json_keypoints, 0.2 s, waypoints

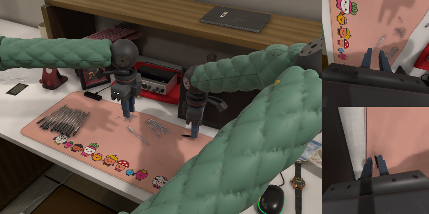R 780 -350 779, 0 0 -100, -100 3 0, 17. L 750 -133 863, 0 0 -100, 97 -25 0, 21. Camera -84 -421 1525, 79 17 -60, 20 -98 -2
{"right": {"points": [780.0, -350.4, 899.3, 798.6, -350.6, 779.3, 761.4, -349.5, 779.3]}, "left": {"points": [749.8, -133.0, 983.2, 769.5, -137.7, 863.1, 729.8, -127.4, 863.2]}}

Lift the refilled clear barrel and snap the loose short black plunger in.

{"right": {"points": [780.2, -351.1, 899.5, 798.4, -351.2, 779.5, 761.2, -350.0, 779.6]}, "left": {"points": [750.2, -140.8, 957.4, 769.5, -149.1, 837.5, 731.9, -132.7, 837.3]}}
